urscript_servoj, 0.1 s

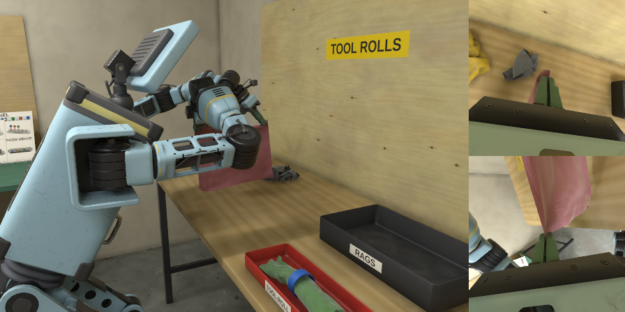R joints 120 2 -63 101 82 -74 100, 412 181 278, 9 69 -72, 0 -72 -70, 2. L joints 138 36 -89 85 76 -73 53, 692 195 276, 63 -8 -77, -1 -100 9, 2. Torso joints 349. Base. Camera 11 -1136 501, 37 90 -24, 92 -39 -2
servoj([2.0904, 0.0355, -1.0952, 1.7560, 1.4317, -1.2950, 1.7476]) # right
rq_move(251) # right
servoj([2.4164, 0.6307, -1.5567, 1.4863, 1.3262, -1.2761, 0.9221]) # left
rq_move(250) # left
set_torso([0.349])
set_base([0.000, 0.000, 0.0000])

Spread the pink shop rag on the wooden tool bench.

servoj([2.0661, 0.0694, -1.1104, 1.8000, 1.4224, -1.3017, 1.7483]) # right
rq_move(255) # right
servoj([2.3958, 0.6025, -1.5655, 1.4861, 1.3067, -1.2745, 0.9481]) # left
set_base([0.000, 0.000, 0.0001])
